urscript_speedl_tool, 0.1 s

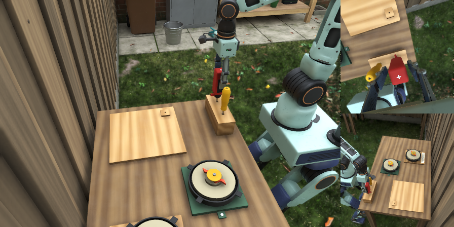R 193 556 867, 0 100 2, -15 -2 99, 69. Base. Camera 1603, -1 65 76, 100 1 0

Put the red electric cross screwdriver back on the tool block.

speedl(in_tool([0.000, 0.005, -0.220, 0.00, 0.00, 0.00]), a=5)
rq_move(119)
set_base([0.000, 0.000, 0.00])
